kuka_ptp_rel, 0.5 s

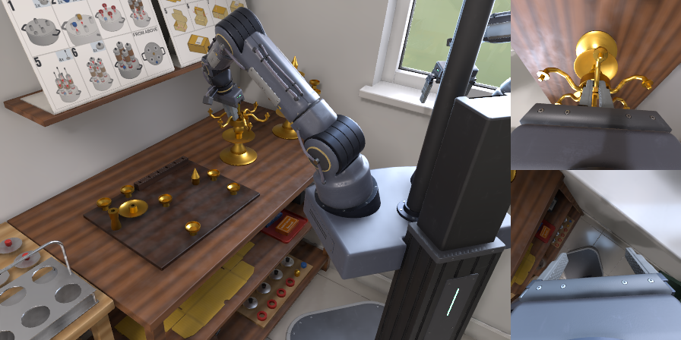R joints -9 -17 -5 130 -30 56 26, 307 -271 304, 25 -5 -97, -17 -99 0, 110. L joints 28 39 13 79 -9 49 -67, 571 335 179, 24 -28 -93, 77 63 0, 11. Torso joints 540. Base. Camera -704 604 799, 81 -23 -54, -25 -97 3

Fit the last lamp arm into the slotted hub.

L: PTP_REL {A1 0.10, A2 0.13, A3 0.04, A4 0.02, A5 0.03, A6 -0.10, A7 -0.11}
L: GRIP(26.0)
